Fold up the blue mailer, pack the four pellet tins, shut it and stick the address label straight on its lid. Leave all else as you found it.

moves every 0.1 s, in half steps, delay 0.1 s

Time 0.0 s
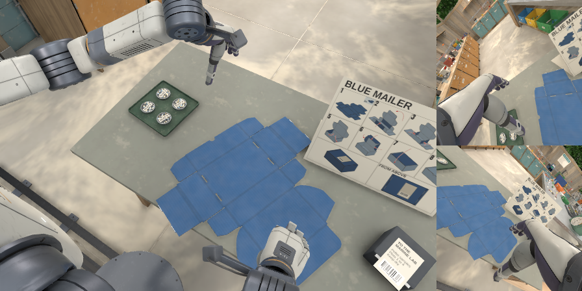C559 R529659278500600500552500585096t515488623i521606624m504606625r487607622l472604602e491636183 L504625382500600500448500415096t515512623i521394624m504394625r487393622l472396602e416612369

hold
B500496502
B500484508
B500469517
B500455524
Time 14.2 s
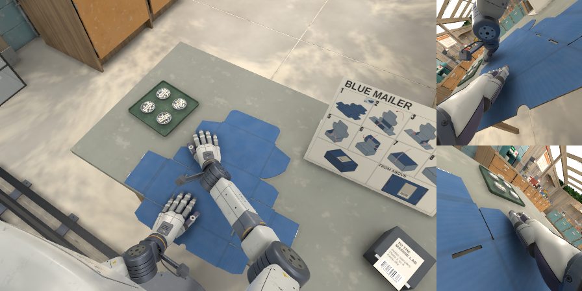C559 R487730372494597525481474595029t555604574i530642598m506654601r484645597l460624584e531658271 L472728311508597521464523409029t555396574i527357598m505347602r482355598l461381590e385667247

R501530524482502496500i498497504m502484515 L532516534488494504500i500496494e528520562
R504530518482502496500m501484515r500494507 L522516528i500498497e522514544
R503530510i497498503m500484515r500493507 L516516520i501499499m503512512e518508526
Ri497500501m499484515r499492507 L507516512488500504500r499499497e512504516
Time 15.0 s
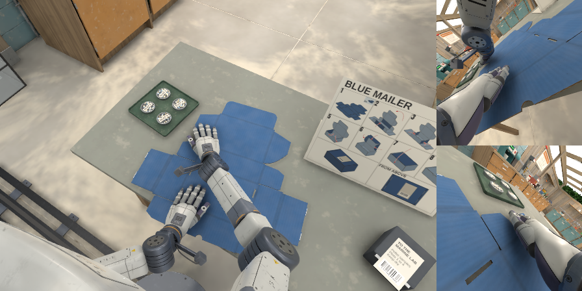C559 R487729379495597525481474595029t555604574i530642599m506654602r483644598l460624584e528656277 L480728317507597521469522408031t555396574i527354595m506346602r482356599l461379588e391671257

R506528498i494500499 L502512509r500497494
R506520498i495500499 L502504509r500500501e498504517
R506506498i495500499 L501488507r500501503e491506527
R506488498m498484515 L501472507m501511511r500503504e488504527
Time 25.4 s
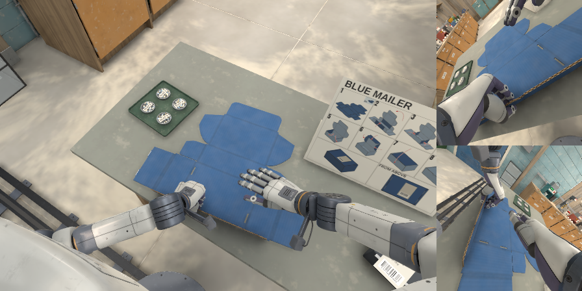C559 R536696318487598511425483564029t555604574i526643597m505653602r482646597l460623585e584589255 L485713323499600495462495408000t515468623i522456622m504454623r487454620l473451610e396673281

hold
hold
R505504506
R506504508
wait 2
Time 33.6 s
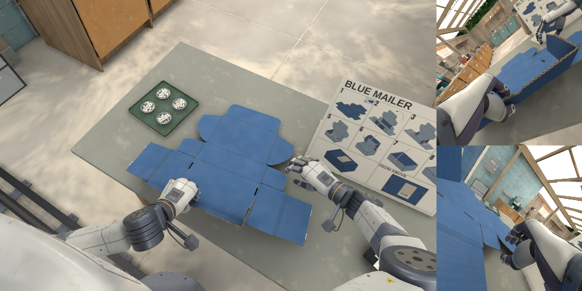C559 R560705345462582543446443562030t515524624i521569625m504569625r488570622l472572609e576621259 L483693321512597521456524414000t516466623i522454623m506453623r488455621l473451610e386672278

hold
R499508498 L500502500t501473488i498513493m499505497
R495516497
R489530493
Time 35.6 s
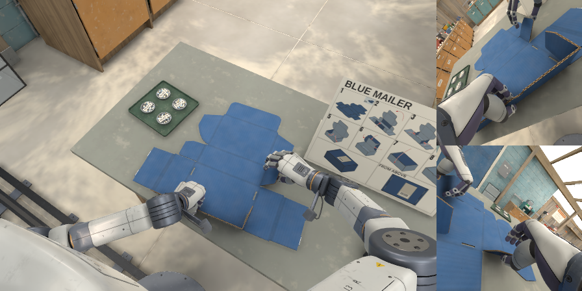C559 R542705349461586533433449555031t514523625i521569625m504569625r488570622l472572609e573619267 L484713323498600495454495411000t515467623i520455622m504454622r488456620l473451610e393673283

R435498531494480492500t501502500
R439514530496488495500
R447526526497494500500 L498528497
R459536522t501503499
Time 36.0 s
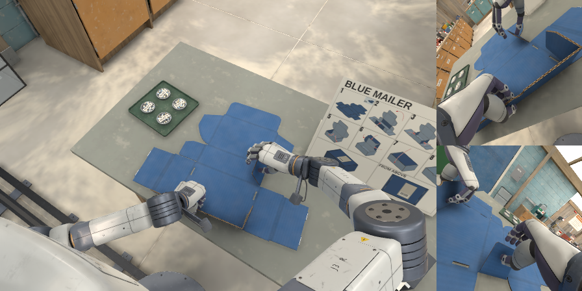C559 R529705354462589525425454548031t515523625i521569625m504569625r488570622l472572609e569616277 L484713323498600495454494411000t516467623i522455622m504455622r488457620l473451610e394673283

R468540518
R481534512500500500500
R491522507
hold
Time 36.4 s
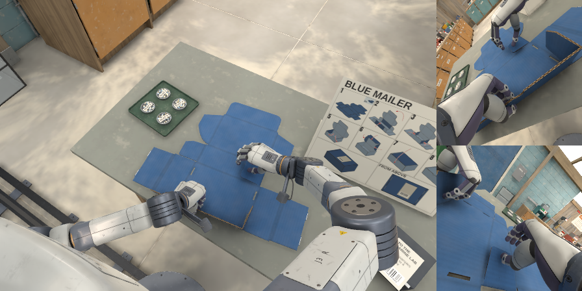C559 R523711357461589524424455547029t516526624i521569625m504569625r488570622l472572609e563622281 L484713323498600495454494411000t516467623i522455622m504455622r488457620l473451610e394673283

hold
hold
R502502503t500499501
R512490499t500498501
R522476495499500498500
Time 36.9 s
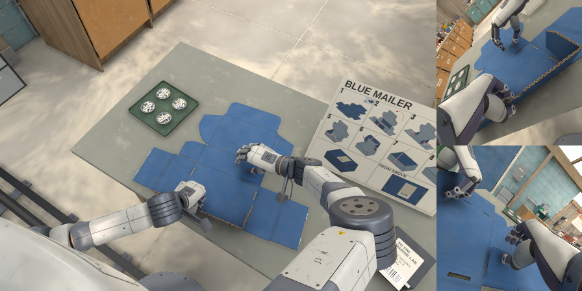C559 R523711357461589524424455547028t515526624i521569625m504569625r488570622l472572609e562622281 L484713323498600495454494411000t516467623i522455622m504455622r488457620l473451610e394673283

R531468491495498494500
R533472487490494490500t500498500
R532484485484492482500
R529496485479488473500t500499500e507456512
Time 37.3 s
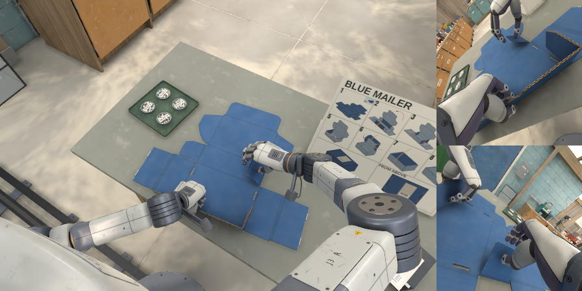C559 R529705354466592519421461547030t515524624i521569625m504569625r488570622l472572609e567615280 L484713323498600495454494411000t516467623i522455622m504455622r488457620l473451610e394673283

R526502485476486470500e499460518
R526504485476488470500t500501500e496462518
R523504487476490473500e492466522
R520504490479490476500e489474521
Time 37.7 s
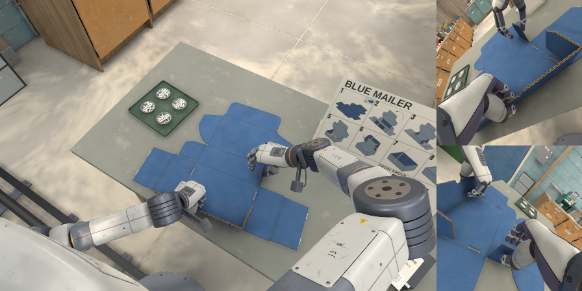C559 R534706349485599502411486544030t515524624i521569625m504569625r488570622l472572609e568606283 L484713323498600495454494411000t516467623i522455622m504455622r488457620l473451610e394673283

R516502495486492483500e491482517
R510502497491496489500e496490508
hold
R504504502
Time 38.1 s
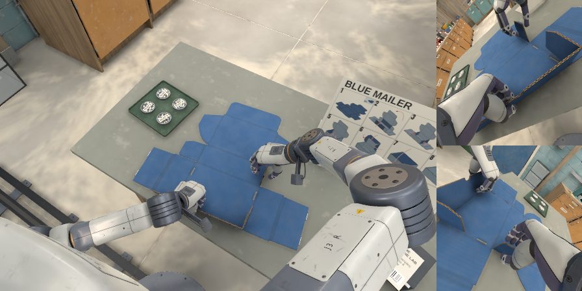C559 R537706347496600492409500541030t515524624i521569625m504569625r488570622l472572609e566603286 L484713323498600495454494411000t516467623i522455622m504455622r488457620l473451610e394673283

hold
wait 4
R504504505
R504506505
hold
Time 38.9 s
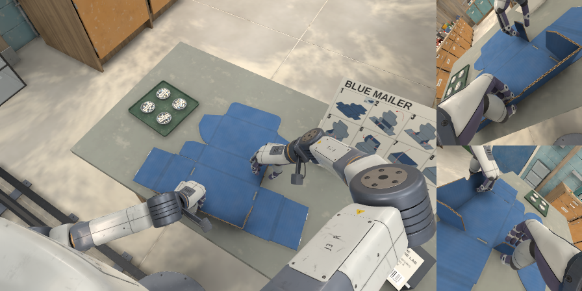C559 R538706347496600492409500541030t515524624i521569625m504569625r488570622l472572609e566603286 L484713323498600495454494411000t516467623i522455622m504455622r488457620l473451610e394673283

hold
hold
Rt500505500i500496500m500495500r500495500l500495500 Lt503471488i498509496m501503499
hold
Rt500505500i500495500m500495500r500495500l500495500 Lt503473489i499509496
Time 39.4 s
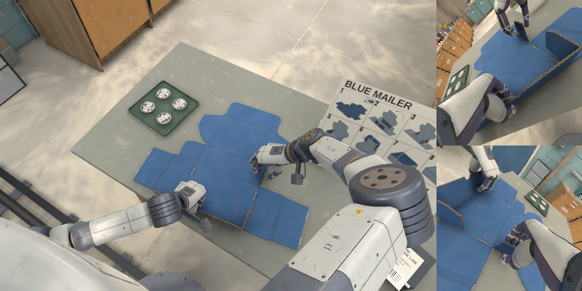C559 R538706347496600492409500541023t515528624i521566625m504566625r488566622l472568609e566603286 L485713323498600494454494412000t515467623i518455622m505454622r488456620l473451610e394673283

Rt500505500i500495500m500495500r500495500l500495500e502504496
Ri500496500m500495500r500495500l500495500
Rt500504500i500495500m500494500r500495500l500495500 Li501509496
Rt500505500i500495500m500494500r500495500l500495500 Lt503474490
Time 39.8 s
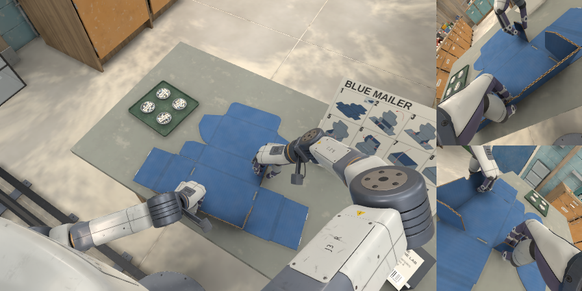C559 R538706347496600492409500541014t515532624i521561625m504561626r488561622l472563609e566604286 L485713323498600494454494412000t515467623i519455622m505454622r488456620l473451610e394673283

Ri500495500m500494500r500495500l500495500
Rt499505500i500495500m500494500r500495500l500495500
Rt499505500i500495500m500495500r500495500l501495500
Rt500505500i500495500r500495500l501495500
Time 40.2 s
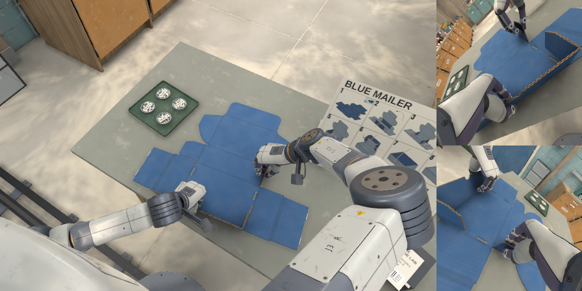C559 R538706347496600492409500541002t515537625i521555626m504554626r488555622l472557609e566604286 L485713323498600494454494412000t515467623i518455622m505454622r488456620l473451610e394673283

Rt501509497i500496498m500497498r500494500l500494500
Rt502520491i499491495m500494496r500497498
Rt504531484i499487493m501491495r501494497
Rl501498499
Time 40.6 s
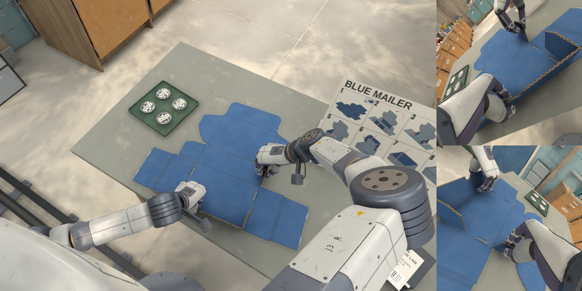C559 R538706347496600492409500541000t515539624i521551624m504552625r487552622l472551610e566604286 L485713323498600494454494412000t515467623i518455622m505454622r488456620l473451610e394673283

R501502504r501495498
Rl501498499
R501502504500500500500
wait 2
R501502504
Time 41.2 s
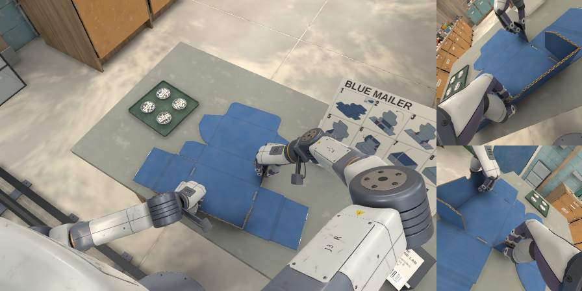C559 R538706347497600493408500540000t515539624i522551624m505552625r487552622l472551609e566604286 L485713323498600494454494412000t515467623i518455622m505454622r488456620l473451610e394673283

hold
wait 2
R501502502500500500500
R496500495508500497500
R494498487515502493500
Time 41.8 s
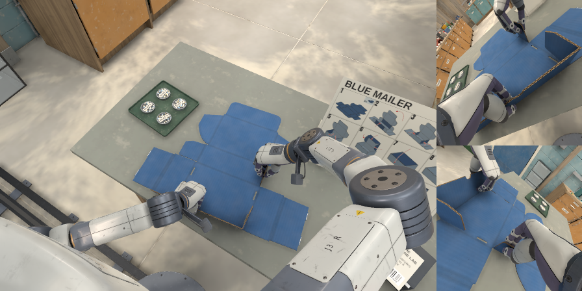C559 R537706348497600493408500540000t515539624i522551624m505552625r487552622l472551609e566604286 L485713323498600494454494412000t515467623i518455622m505454622r488456620l473451610e394673283

R491498476523502490500 L496528498497498505500
R486498470527500489500 L497528500495498507500
R484500467530500489500 L497526502491500507500
R486504466531500488500i498488495r501494497l502498499 L497526502488500507500
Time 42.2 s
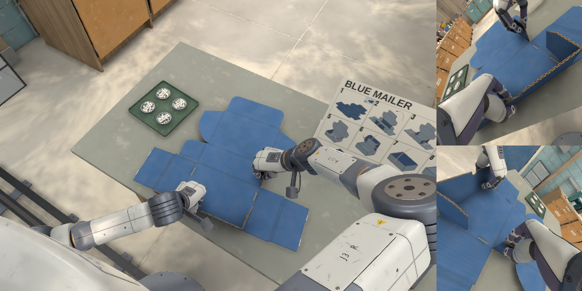C559 R536705344504600508408501540000t515539624i522552624m505552625r487552622l472551609e572599279 L485714323497600493454493411000t515468623i518455622m505455622r488456620l473451610e395673283

R486508466531500488500 L498526504486500508500
R483512465530500489500 L498526507485500510500
R483518465530502489500 L498526507485500510500
R483524462529500488500 L498526507485498510500
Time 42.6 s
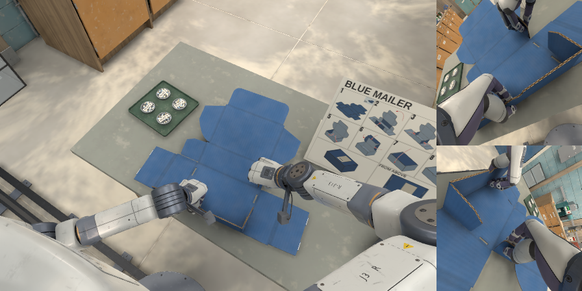C559 R534705339513594530408500540000t515540624i520552625m505552625r487551621l472551609e577599270 L485714323493599484454483413000t515468623i518456622m505455622r488456620l473451610e398673286

R484530464527500489500 L499524506486498508500
R484536464527500489500 L498524504488500507500
R488540466527500489500i499486493r501497499l500499500 L498524504491500505500e500498516
R492542471527500489500e499572440 Le494498518
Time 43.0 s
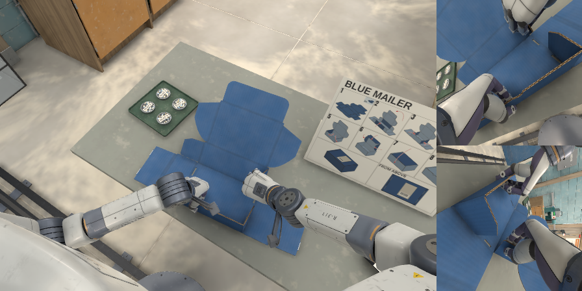C559 R531707335522583550408500540000t513540624i520552625m505551625r487551621l473551609e580606259 L485714324489596475455473415000t515468623i518456622m505455622r488456620l473451610e401672288

R497542477525502490500e494568447
R500538484524502491500e490560455
R503538490518500494500
R503536495512500496500
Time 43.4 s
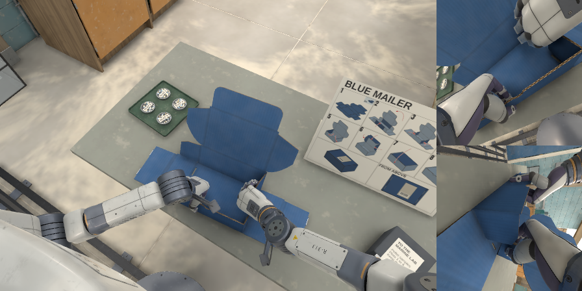C559 R529710331529569566408500540000t511541623i516553625m505552625r488552622l472552610e580618249 L485714324489596474455472415000t515468623i518456622m505455622r488456620l473451610e401672291

R507536499504502499500
R508534504
R512530506 L497524502498500504500
R512528506
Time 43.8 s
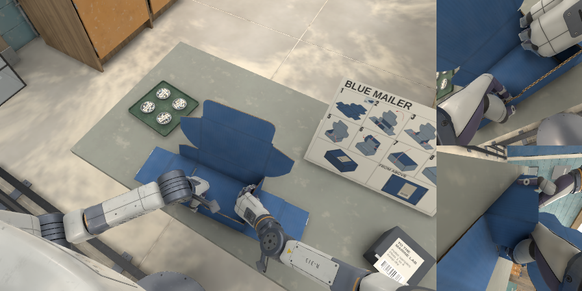C559 R528713329531563571408500540000t511542623i516554625m504553625r488552622l472552610e578623247 L485714324489596474455472415000t515468623i518456622m505455622r488456620l473451610e401672291

R512526506497500500500
hold
hold
R512528506494502502500
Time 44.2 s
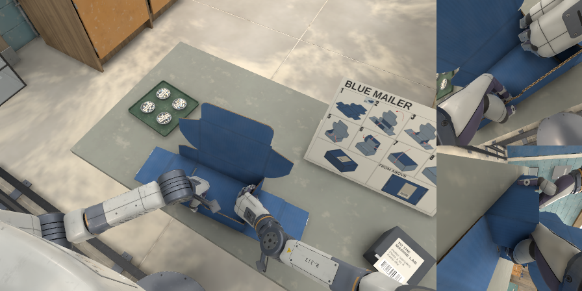C559 R528713329530564570408500540000t512542622i516554625m504553626r488552622l472552609e578623247 L485714324488596473455471415000t515468623i518456622m505455622r488456620l473451610e402672291

R514530504491502505500
hold
hold
R513524507
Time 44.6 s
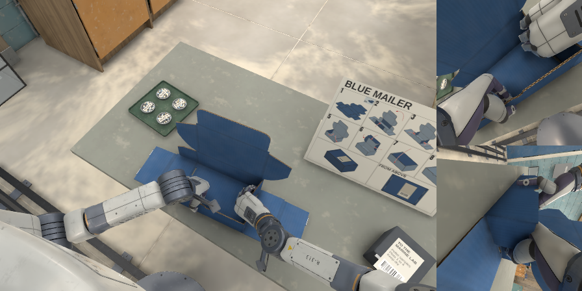C559 R528714329529568568408500540000t512543622i516555625m504553626r488551622l472551609e578622247 L485714324489596473455471415000t515468623i518456622m505455622r488456620l473451610e402672291

R513524507500500500500
hold
hold
L496522501t501486496i501504498m500501500
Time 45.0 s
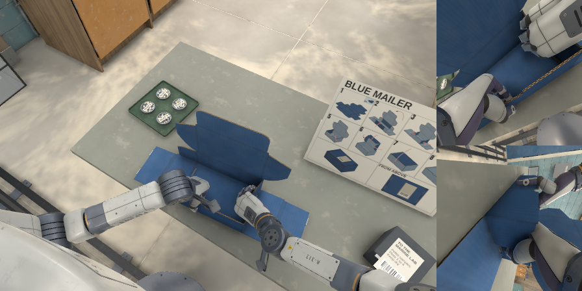C559 R528714329529568567408499540000t512543622i516555625m504553626r488551622l472551609e578622248 L485714324489596473455471415000t515468623i518456622m505455622r488456620l473451610e402672291

L496518501t499500500i500501500m500501500r500501500
L496512501t500502500i499498500m500498500r500498500l500498500
L496504501t500504500i499496500m500495500r500497499l500495500
L497492500500500500500t500509500i498484501m500479504r499484501l500488500
L500474500505500496500t500516500i500472502m500474503r499465502l499477501
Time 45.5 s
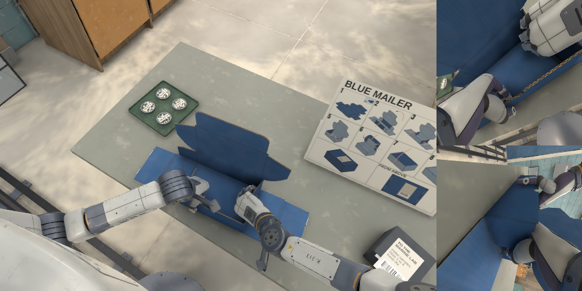C559 R528714329529568567408499540000t513543622i516555625m504553626r488551621l472551609e578622248 L485714324488595473455470416003t515471623i518453622m505453622r488455620l473449610e401672291

L501448502513502487500t500509501i501479502m500483502r500477501l499482500e474498505
L500428500522502480500t500502501i503486502m500491500r501489500l500489500e453496521
L493422501524506476500m500496500r501498500l501493499e440494521
L487432503520508474500i502497501
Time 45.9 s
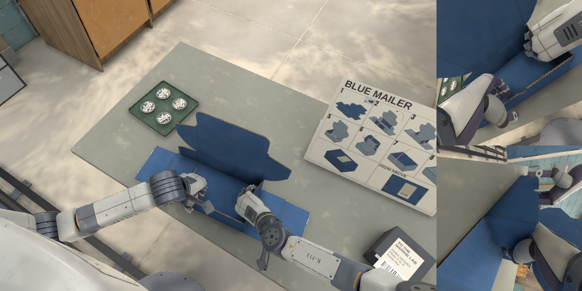C559 R528714329529569567408499540000t513543622i516555625m504553626r488551621l472551609e578622248 L484704324496598482453482414039t515483624i518429625m505429625r487427621l472429610e396672292

L471454512511514471500i502499500m499498500r500498500l500496499e421492493
L456478519502520473500e399482498
L444492526498526471500e381468510
L443496527495526471500e376454521
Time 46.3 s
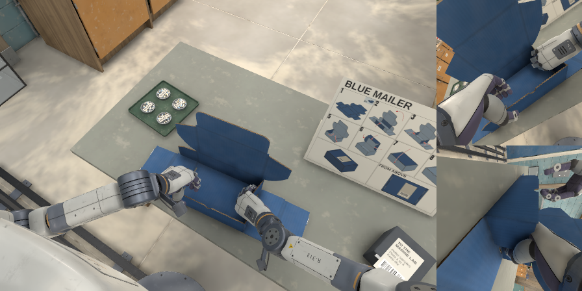C559 R528714329529569567408499540000t513543622i516555625m504553626r488551621l473551609e578622248 L479694325513599490443500418040t515481625i521426625m504426625r488426621l473423609e380670293

L443498527495526471500
L444498526495526474500
L441498526495528471500
L443498525493528472500
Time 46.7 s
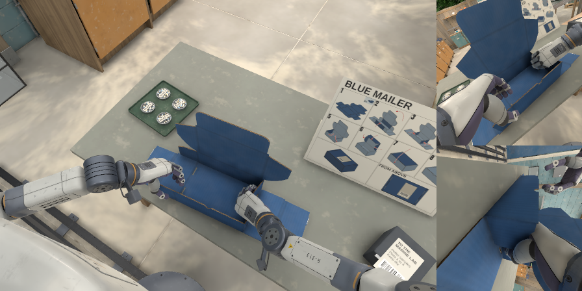C559 R528714329529569567408499540000t513543622i516555625m504553626r488551621l473551609e578622248 L467692330530594483429511430040t515481625i521426625m504426625r488425621l472423609e356658299

L449500525495524474500
L456506525494522477500
L472526522496514482500
L492548519497506490500
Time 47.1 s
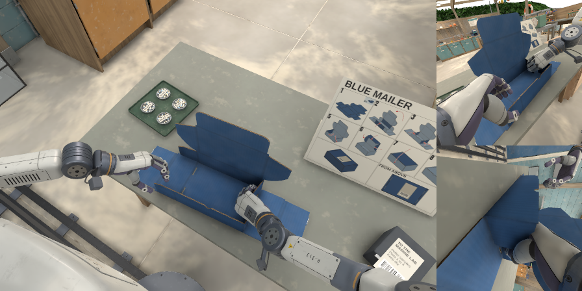C559 R528714329529569567408500540000t513543622i516555625m504553626r488551621l473551609e578622248 L456692333543586474420523444040t515481625i521426625m504426625r488425621l472423609e339639310

L515558519
L529550528499502498500
L541532542
L545516551
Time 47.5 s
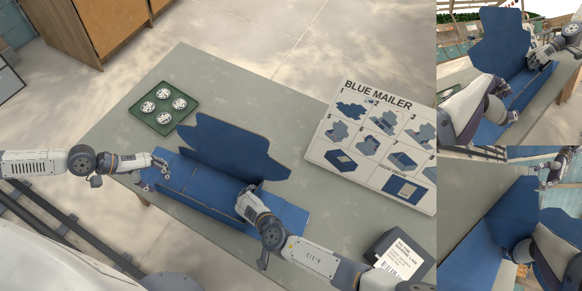C559 R528714329529569567408500540000t513543622i516555625m504553626r488551621l473551609e578622248 L457701338547584472420526446040t515481625i521426625m504426625r488425621l472423609e343637317

L556506548
L567502539
L574502520498504504500
L575502502495510507500
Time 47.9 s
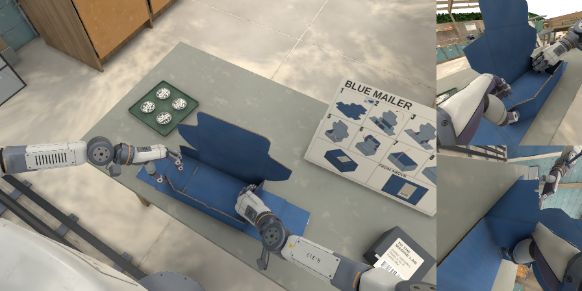C559 R528714330529569567409500540000t513543622i516555625m504553626r488551621l473551609e578622248 L467703346547584471420526446041t514482625i521426625m504426625r488425621l472423609e353643322

L572504484495516509500t501498499
L568504470494520512500t502498499
L555506457493520513500
L544506450494520512500t503498500
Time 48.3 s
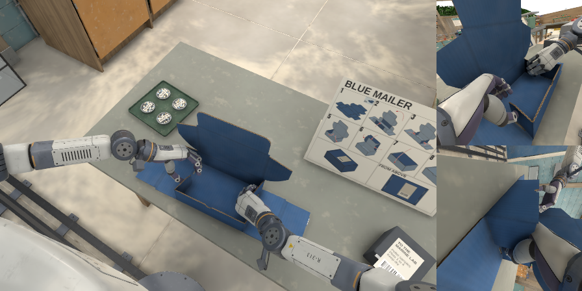C559 R528714330529569567409500540000t513543622i516555625m504553626r488551621l473551609e578622248 L481703343538585464413519454040t513481624i521426625m504426625r488425621l472423609e366648327

L529506449496514508500
L517504456498506504500t503498500
L506504472
L503504488t502500500
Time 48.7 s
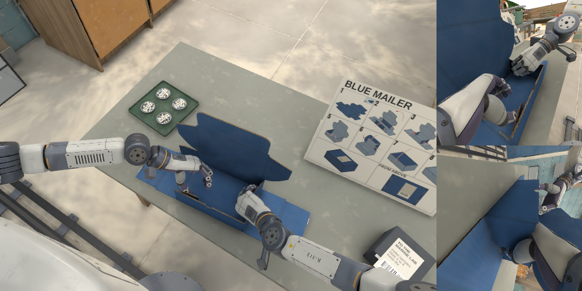C559 R528714329529569567409500540000t513543622i516555625m504553626r488551621l473551609e578622248 L486704333529586458408513462038t515479624i521426625m504426625r488425621l472423609e372650328

L502504499498500501500t502501501
Lt502502501
Lt502503501
hold
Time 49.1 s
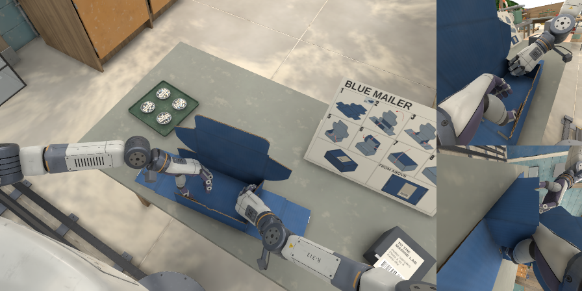C559 R528715330529569567408499540000t513543622i516555625m504553626r488551621l473551609e578622248 L486704331529586458408512463038t515479624i521426625m504426625r488425621l472423609e372650327

Lt502504500
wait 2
L502500509t501498500i500504500m500505500r500505500l500505500
L501496517502498499500t500497500
L502486534500496497500t500499500i499500500m501500500e496488514
L500476546502494496500t500493499i500503499m500501499e492484516
L492458557503488495500t501486497i500507499m500503499e480478513
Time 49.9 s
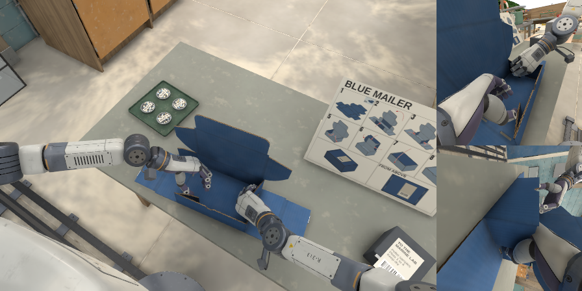C559 R529715330529569567408499540000t513543622i516555625m504553626r488551621l473551609e578622248 L486702335530586458409514461033t515477624i521428625m504429625r488430621l472428609e371648330

L481444560505484493500t502482495i500510498m500505498
L472450558509478493500t501487497m500504500
L464472548512474496500t499511503i500495501m500498501
L459496542514470499500i500493502
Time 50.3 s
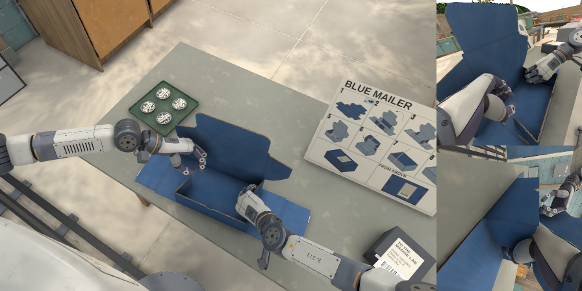C559 R529714330529568567408499540000t513543622i516555625m504553626r488551621l472551609e578622248 L483693345538586466414519453010t516460620i521438623m504433624r488430621l473428609e365645330

L460512539518468501500
L457524536520468502500
L457524536520468502500
L458524538521466504500r499499501
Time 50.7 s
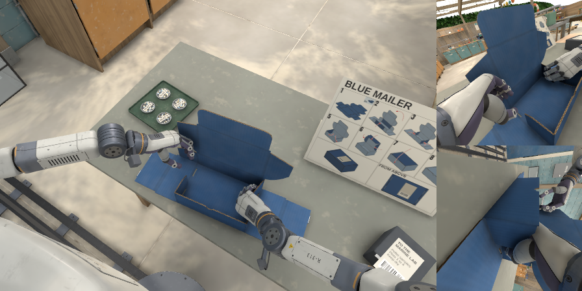C559 R529714330529568567408499540000t513543622i516555625m504553626r488551621l472551609e578622248 L474693353544589485426526438029t515475624i521431625m504430625r488431621l472428609e357648320

L460524537521466504500
L460522537520466502500r500499500
L460524537520468502500
L467528539518470504500
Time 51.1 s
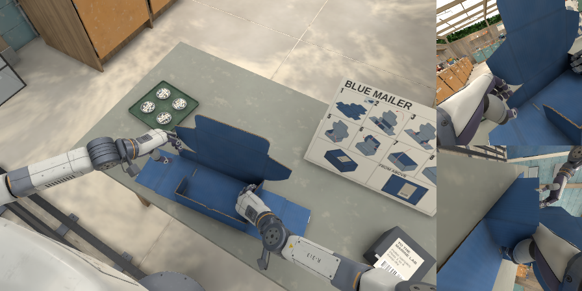C559 R529715330529568567408499540000t513543622i516555625m504553626r488551621l472551609e578622248 L465697361543590508442535427030t515475624i521431625m504430625r487430622l472428609e356657303

L481530540515476503500
L508534542510484503500
L531536536r500501500
L545528508
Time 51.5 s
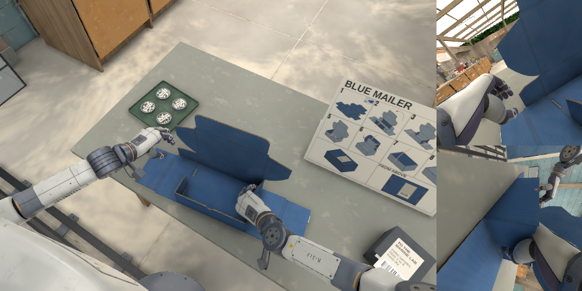C559 R529715330529569567408499540000t513543622i516555625m504553626r488551621l472551609e578622248 L460703370539588525454542422030t515475624i521431625m504430625r488430622l472428609e363664291

L540516473
L521508446500496500500
L502502435500490500500
L506500429500482500500
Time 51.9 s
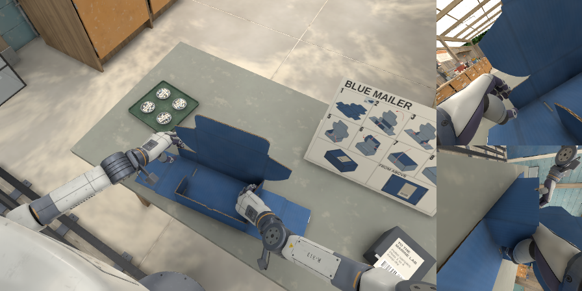C559 R529715330529569567408499540000t513543622i516555625m504553626r488551621l472551609e578622248 L466707364539588526456543421030t515475624i521430625m504430625r488431622l472428609e372669280

L520502431498474501500e567514378
L539502436498468501500e591508385
L551502445501464502500i501502500e602500400
L563502461501464502500e607496426
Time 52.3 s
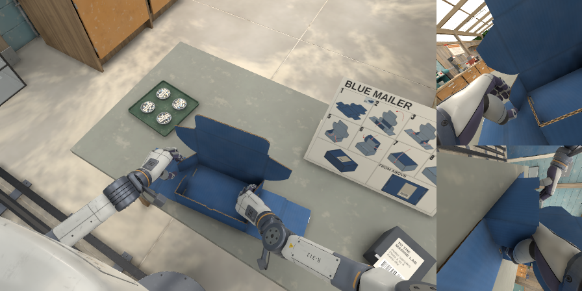C559 R529715330529569567408499540000t513543622i516555625m504553626r488551621l472551609e578622248 L469707352534589531469542415030t515475624i521430625m504430625r488431622l472428609e383671262

L573502473500466500500e600496459
L578500489500478500500e573502506
L577500503500488500500e546508543
L560502519t501501500e525512561
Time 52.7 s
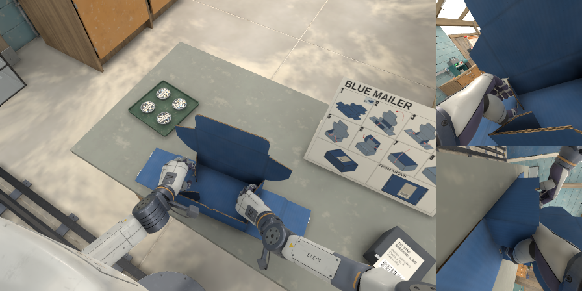C559 R529715330529568567408499540000t513543622i516555625m504553626r488551621l472551609e578622248 L481707346526589539489542410029t514475624i521431626m504430625r488431622l472428609e402670253

L544502524e514510560
L526502517e503508546
L512502509i500499500e494504528
Le493502513
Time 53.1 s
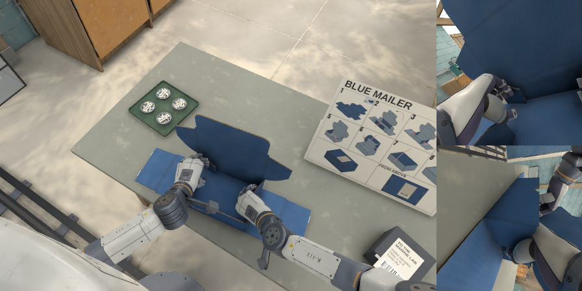C559 R529715330529569567408499540000t513543622i516555625m504553626r488551621l472551609e578622248 L490706349525588539491543410030t515476624i521432625m504430625r488431622l472428609e405672264

Li500498500
hold
hold
hold
